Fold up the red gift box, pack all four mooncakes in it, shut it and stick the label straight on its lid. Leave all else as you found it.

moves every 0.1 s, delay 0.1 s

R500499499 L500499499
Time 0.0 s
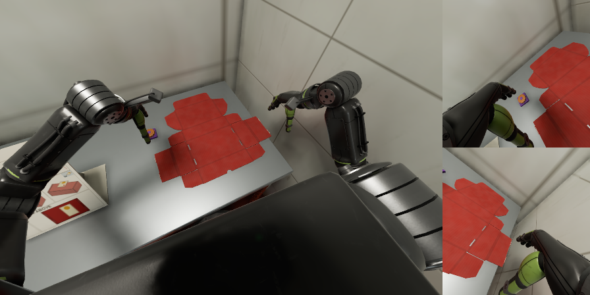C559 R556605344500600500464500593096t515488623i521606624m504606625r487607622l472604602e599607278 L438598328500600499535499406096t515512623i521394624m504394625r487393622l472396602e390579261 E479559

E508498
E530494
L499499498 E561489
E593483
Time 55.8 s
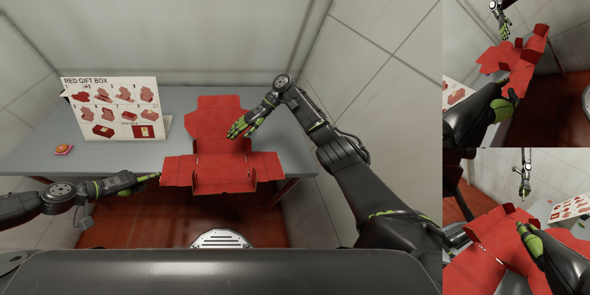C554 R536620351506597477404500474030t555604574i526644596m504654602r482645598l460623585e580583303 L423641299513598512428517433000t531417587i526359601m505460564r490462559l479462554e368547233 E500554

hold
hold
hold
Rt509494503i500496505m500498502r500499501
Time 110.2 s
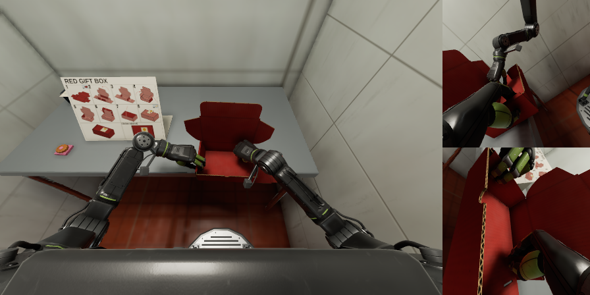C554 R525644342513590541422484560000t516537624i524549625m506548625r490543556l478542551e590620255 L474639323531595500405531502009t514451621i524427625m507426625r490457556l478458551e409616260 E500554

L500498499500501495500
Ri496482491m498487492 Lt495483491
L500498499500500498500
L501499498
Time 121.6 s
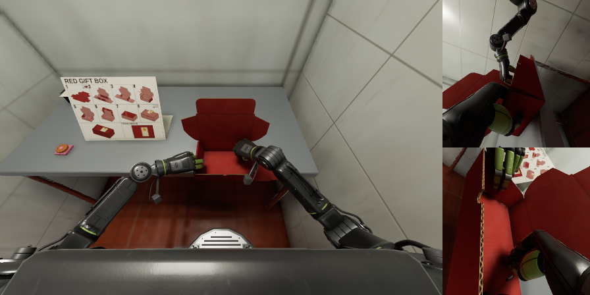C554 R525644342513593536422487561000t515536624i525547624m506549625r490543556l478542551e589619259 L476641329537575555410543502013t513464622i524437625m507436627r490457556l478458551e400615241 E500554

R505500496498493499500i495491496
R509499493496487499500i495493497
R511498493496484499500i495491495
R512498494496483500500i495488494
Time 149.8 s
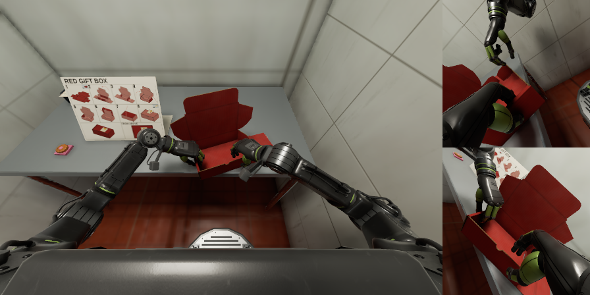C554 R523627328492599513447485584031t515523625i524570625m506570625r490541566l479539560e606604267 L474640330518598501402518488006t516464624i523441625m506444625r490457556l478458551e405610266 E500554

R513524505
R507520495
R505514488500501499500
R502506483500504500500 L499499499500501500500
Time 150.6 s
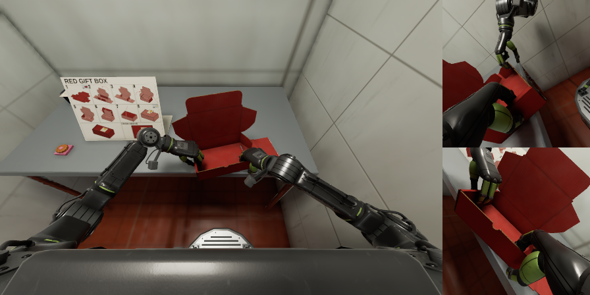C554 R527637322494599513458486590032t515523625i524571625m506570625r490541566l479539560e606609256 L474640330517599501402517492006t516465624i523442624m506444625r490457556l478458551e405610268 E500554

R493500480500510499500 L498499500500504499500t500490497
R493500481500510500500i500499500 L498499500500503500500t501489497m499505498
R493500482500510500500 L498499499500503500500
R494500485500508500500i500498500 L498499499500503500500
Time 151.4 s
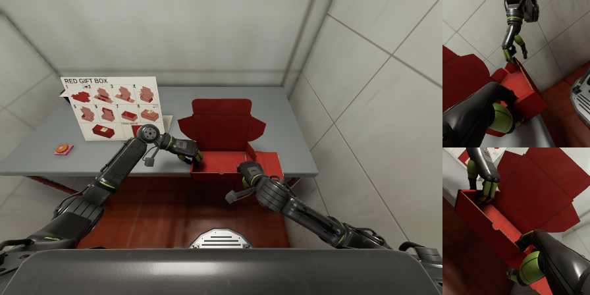C554 R523637311497599514480486597032t515523625i524571626m506570625r490541566l479539560e596618250 L472640330517599500401517500006t515465624i523443624m506445625r490457556l478458551e405609270 E500554

R501498500t500506500m500495500 L500498499499500499500t501494499m500502499
R501497502 Lt499500500i500499500m499500500
R501496503500501500500t500506500m500495500 L500497499t500502500i500498500m500498500
R500494503t500505500m500495500e499499508 L501495499500500500500t500504500i500496500m500496500
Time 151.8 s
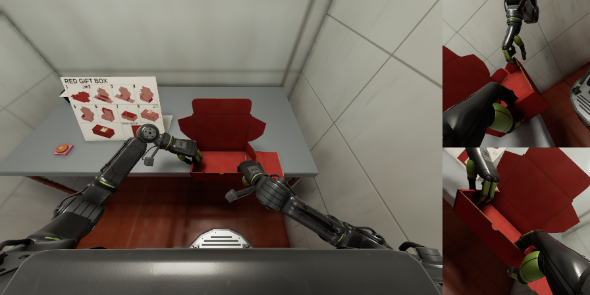C554 R523637312497599514480486597023t515529625i524569626m506565625r490541566l479539560e596618250 L472640330518598499402518500009t515467625i523442624m506443625r490457556l478458551e405609270 E500554

R500489502t500505500m500495500 L501491499t500505500i500494501m500492500r500501502l500501501
R501484501t500505500m500494500 L500487499i500496501r501503504l501502505
R503480503502499500500t500505500m500494500 L500483498t500502500i500497501m500496500r500502506l500501503
R506480505504497501500t500502500i500499500m500499500 L500482498r500501503l501501505
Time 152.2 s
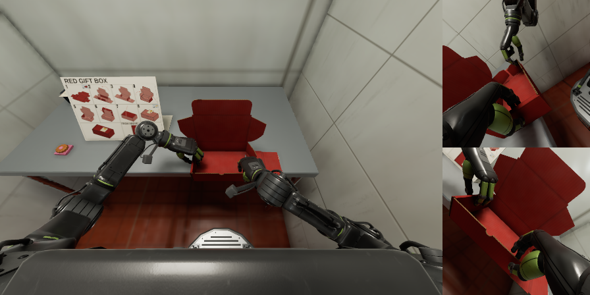C554 R524631313497599515480485597013t515535625i524569626m506558626r490541566l479539560e596617254 L472635330518598499402518500020t515471625i523437625m506435625r490459560l478460555e404607271 E500554

R512483510508495502500t500509497i499494499m500496498r500500499l500500499 L501484498500500501500r500500502l501501504
R517488514511493503500t500502500i500495500m500498500r500499500l499500500 L501487497500500502500i500499500r500500502
R520489517513492504500i500495500l500500501 L501488497500500502500l500501502
R519490517512492504500i500496500r500500501l500500501 L501489497500500502500r500500502
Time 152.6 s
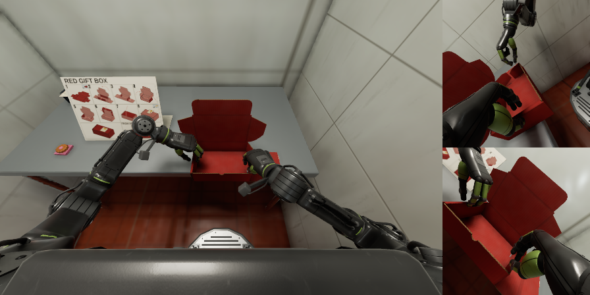C554 R530624320491595529472470591006t515539624i524564625m506555625r490540566l478539560e608609251 L472629329516599499401516500021t515471625i523436625m506435625r490459563l479461558e403605273 E500554

R515493513510494503500i500495500 L501491497r500500502l500500501
R510495509507496502500i500495500 L500493498r500500502
R505497504504498501500i500495500 Lr500500502
hold
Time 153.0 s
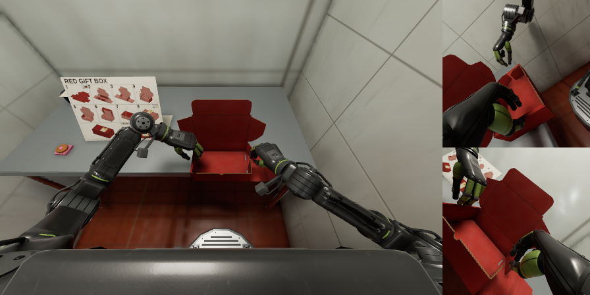C554 R534622325486591538467459585004t515538625i524557625m506555626r490540566l478539560e615602247 L472626328515599499401515500021t515471625i523436625m506435625r490460565l478461559e403605274 E500554

Ri500498500
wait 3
R499499499
hold
hold
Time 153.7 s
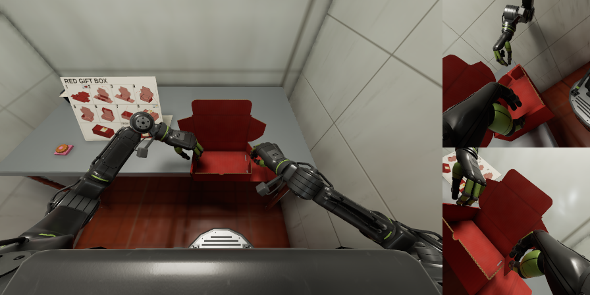C554 R534622325485591538467459585003t515538625i524556625m506555626r490540566l478539560e615603247 L472626329515599499401515500021t515471625i523436625m506435625r490460566l478461559e403605274 E500554

hold
Re498504497
R499499498500499500500e489514489
Re481523482
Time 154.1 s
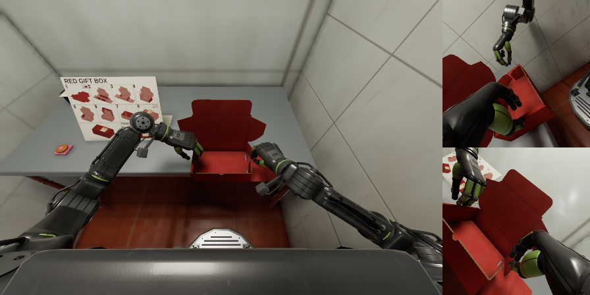C554 R534622324485591538466459585003t515538625i524556625m506555626r490540566l478539560e613605245 L472626328515599499401515500021t515471625i523436625m506435625r490460566l478461559e403605273 E500554

Re476525480
Re472525480
Re469524480
Re466523481
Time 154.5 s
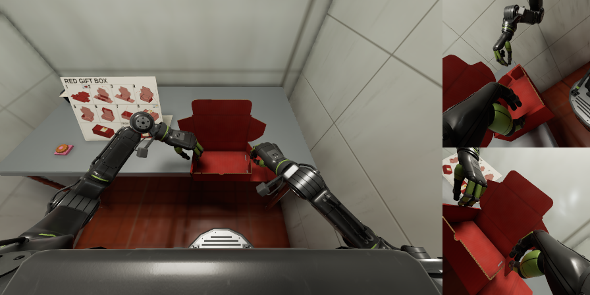C554 R534622324485591538466459585003t515538625i524556625m506555626r490540566l478539560e601616236 L472626329515599499401515500021t515471625i523436625m506435625r490460566l478461559e403605274 E500554

R500500499e463522482
Re461520483
Re458518485
Re466512489
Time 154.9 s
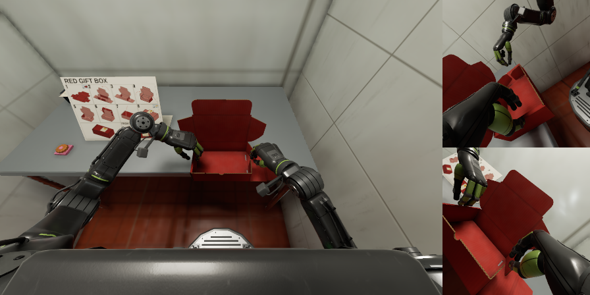C554 R534622325485591538466459585003t515538625i524556625m506555626r490540566l478539560e584625229 L472626329515599499401515500021t515471625i523436625m506435625r490460566l478461559e403605274 E500554

hold
hold
R501500499
hold
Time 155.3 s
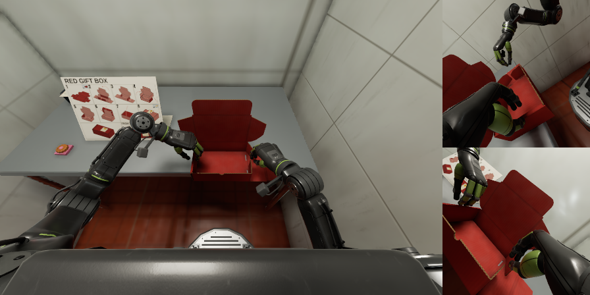C554 R534622325485591538466459585003t515538625i524556625m506555626r490540566l478539560e580626228 L472626329515599499401515500021t515471625i523436625m506435625r490460566l478461559e403605274 E500554

Lt500496500i500501500m500502500
R506500507502499501500 L506498499500495500500t500494500i500504500m500505500
R514501518504496503500 L514497500500487500500t500494500
R519502524506495503500 L519497500500483500500t500494500i500504500m500505500
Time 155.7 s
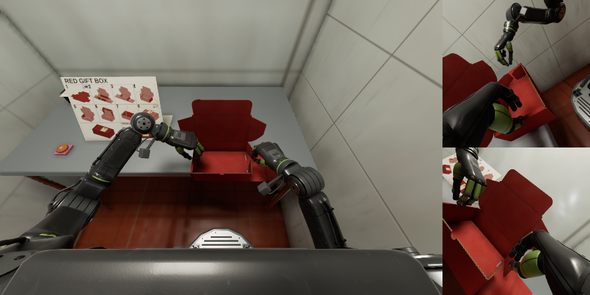C554 R537623329483590540465456583003t515538625i524556625m506555626r490540566l478539560e585625229 L475626329515599500401515491012t515466625i523439625m506439625r490460566l478461559e404606273 E500554

R520502525506495503500 L520497500500482500500t500495500i500504500m500505500
R519502525506495504500 L520497500501482499500i500504500
R518502524506495504500 L519498501501482499500t500498499i500501500m500501500
R514503519505496503500e518490509 L521504502500482499500i500501500m500501500
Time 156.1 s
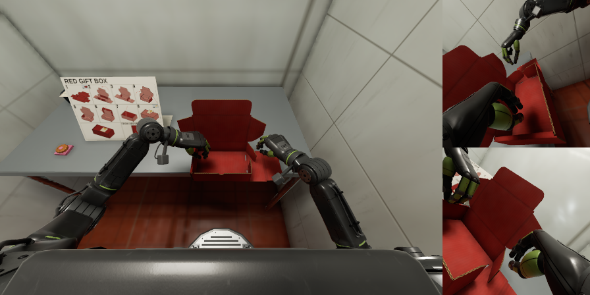C554 R545624340475585546461447575003t515538625i524556625m506555626r490540566l478539560e596619234 L484625330515599505408515465003t515461625i523443625m506444625r490460566l478461559e407610271 E500554

R509505512504498501500 L524512503500482500500i500502500
R505507505502499501500 L524520503500484500500t500501500
R501509501 L522525504501485500500
R499513499 L517529503501489500500
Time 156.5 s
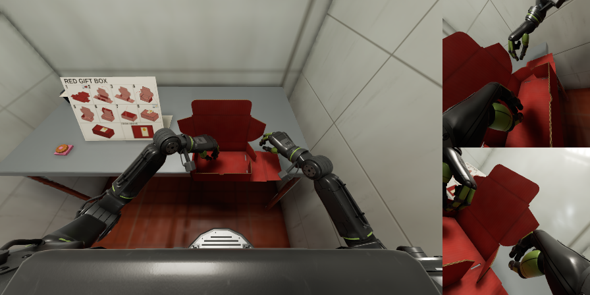C554 R547628344472583548460444573003t515538625i524556625m506555626r490540566l478539560e599617236 L494634332513599508420515442002t515462624i523445625m506445625r490460566l478461559e417617268 E500554

R499515498 L510531501501494500500
R499515498 L504529500500497500500
R498515499 L501525499500498500500
R495513497500500499500 L500518499
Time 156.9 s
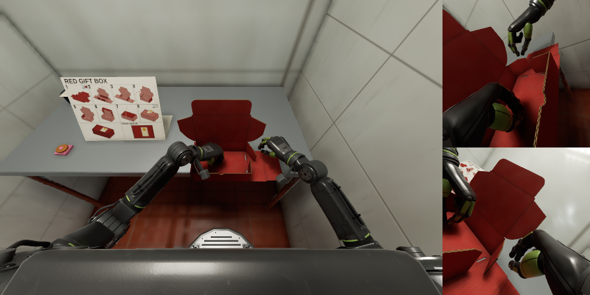C554 R547635344472583548460444573003t515538625i524556625m506555626r490540566l478539560e599618234 L497647332513599509424515437002t515462624i523445625m506445625r490460566l478461559e420620263 E500554

R492510494499501499500 L500512499
R484506491498502499500 L499511499
R475502489497502498500 Lt500501501
R470500493496503498500
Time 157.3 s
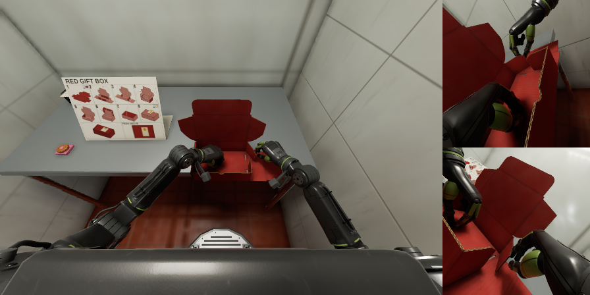C554 R540638341475585547461447575003t515538625i524556625m506555626r490540566l478539560e590622232 L497648334513599510424516437001t515460623i523445625m506445625r490460566l478461559e421621263 E500554

R469500499496504498500 L500511500
R469500505498505499500 Lt500503502
R471501512501507500500e459511505
R476502517504508502500e468507507
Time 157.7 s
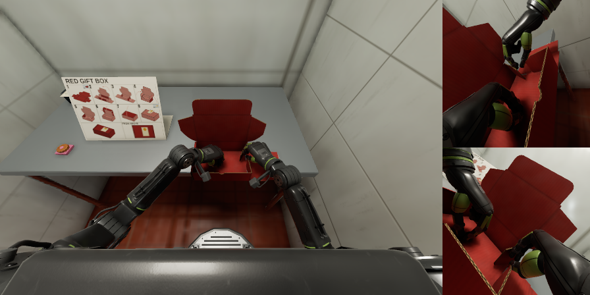C554 R527638342480586547466449579002t515538625i523555625m506555626r490540566l478539560e572629233 L498647334513599510424517437000t515460624i523445625m506445625r490460566l478461559e421621263 E500554

R481502520506508503500e474505506 Lt500504501
R487502517506506502500m500501500e480503505
R492501512504504501500m500502500e487501504 Lt500505501
R499499503501501500500e505499504
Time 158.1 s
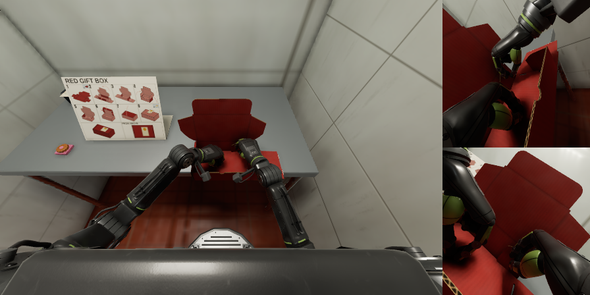C554 R521638349482581555475442578001t515538625i524555625m506553624r490540566l478539560e563630235 L498647334513599510424517437000t515458623i523445625m506445625r490460566l478461559e421621263 E500554

R506495494497497499500m500504501e527496505 Lt500507502
R514487487494494498500e543492507 Lt500508502
R520478482493492498500m500502501e549488509 Lt500509502
R526471482496492499500e549486505 Lt500509503
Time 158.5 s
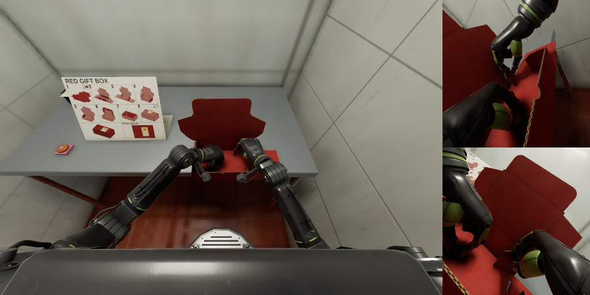C554 R526633343480585548468448579003t515538625i524555625m506557625r490540566l478539560e579627238 L498648334513599510424517437000t515459623i523445625m506445625r490460566l478461559e421621263 E500554

R532468486500495500500m500499500e545484497 Lt500510503
R535472493505499502500
R536478500509501504500 Lt501510503
R527483512508502504500 Lt501511503
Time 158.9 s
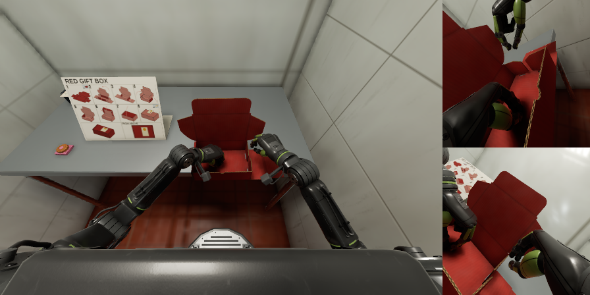C554 R540621339476581553467442574003t515538625i524555625m506556625r490540566l478539560e596620234 L498647334513599510424517437000t514460624i523445625m506445625r490460566l478461559e421621263 E500554

R514485525
R505487533501501501500
R502489534 Lt502512502
R501493530
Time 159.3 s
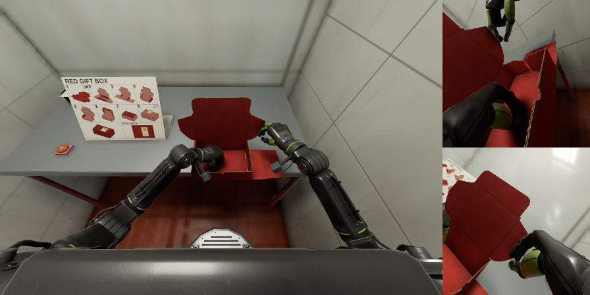C554 R544615351475579556470438573002t515538625i524555625m506555625r490540566l478539560e597618245 L498647334513599510424517437000t515460624i523445625m506445625r490460566l478461559e421621263 E500554

R502497524500499499500 Lt502512502
R505501508499496499500
R511504489497492498500 Lt501512503
R516507472495488497500 Lt501513503
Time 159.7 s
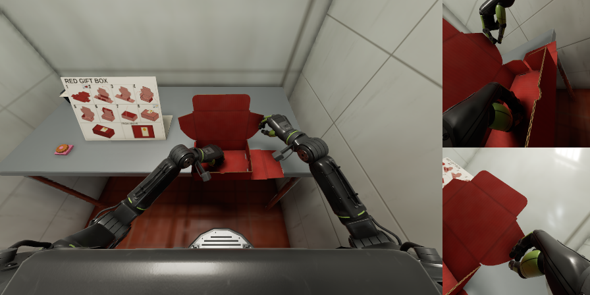C554 R547615354473581553464441572002t515538625i524555625m506555625r490540566l478539560e605612249 L498647334513599510424517437001t515461623i523445625m506445625r490460566l478461559e421621263 E500554

R518508462494485496500
R516507464494486497500
R512505472495489498500
R506503484497493498500 Lt502513504
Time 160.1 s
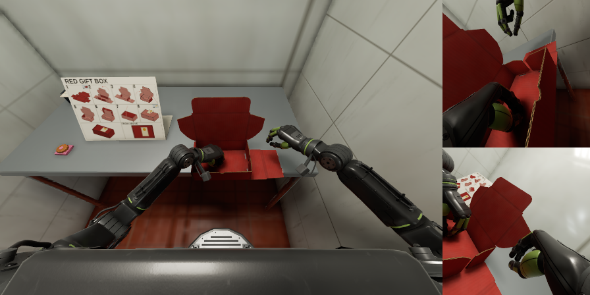C554 R553619341468585542449448568003t515538625i524555625m506555625r490540566l478539560e622595242 L498647334514599510424517437001t515460623i523445625m506445625r490460566l478461559e421621263 E500554

R499499501500500501500 L500499501500500500500t501514504
hold
Lt500511502
hold
